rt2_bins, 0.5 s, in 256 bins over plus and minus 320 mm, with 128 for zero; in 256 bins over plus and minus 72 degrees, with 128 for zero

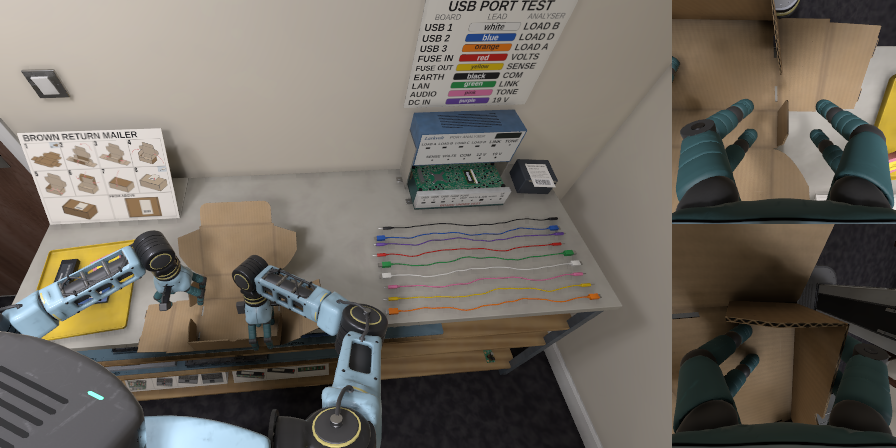R 396 -77 879, -32 -2 -95, -95 0 32, 62, tips 19 -40 130, 19 38 131, -19 39 131, -19 -37 131. L 482 119 962, 0 0 -100, 0 100 0, 63, tips 19 40 131, 19 -39 131, -19 -39 131, -19 38 131. Base. Camera 36 -216 1849, 59 -7 -80, -8 -100 3

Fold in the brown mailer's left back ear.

0 128 128 128 128 128 128 113 128 128 128 128 128 128 128 128 128 128 127 128 128 128 115 128 128 128 96 128 128 128 128 128 128 128 128 128 128 128 128 128 128 128
